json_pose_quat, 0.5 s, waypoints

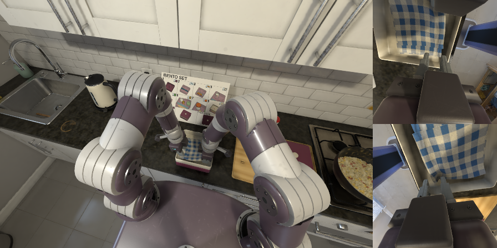R 341 -2 96, 0 0 -100, 100 2 0, 30. L 339 123 119, 1 -21 -98, -100 0 -1, 30. Base. Camera 14 19 828, 57 15 -81, 25 -97 0
{"right": {"position": [0.341, -0.002, 0.096], "rotation": [0.001, 0.701, 0.713, 0.001], "gripper": 0.030}, "left": {"position": [0.339, 0.123, 0.119], "rotation": [0.073, 0.703, -0.703, 0.077], "gripper": 0.030}, "base": [0.000, 0.000, 0.000]}

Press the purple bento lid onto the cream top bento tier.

{"right": {"position": [0.369, -0.083, 0.123], "rotation": [0.000, 0.706, 0.708, 0.002], "gripper": 0.046}, "left": {"position": [0.341, 0.231, 0.142], "rotation": [0.074, 0.703, -0.703, 0.075]}}
